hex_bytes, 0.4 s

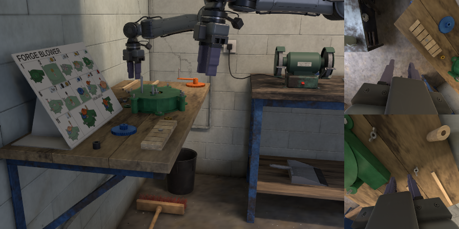R -177 277 1546, 0 100 -1, -78 1 62, 32. L 92 145 898, -11 99 -5, -38 0 92, 39. Base. Camera 1217, 0 29 96, 100 0 0

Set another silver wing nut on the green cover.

774A4D9B27F67F58EEA7C800800800800800800958800800800
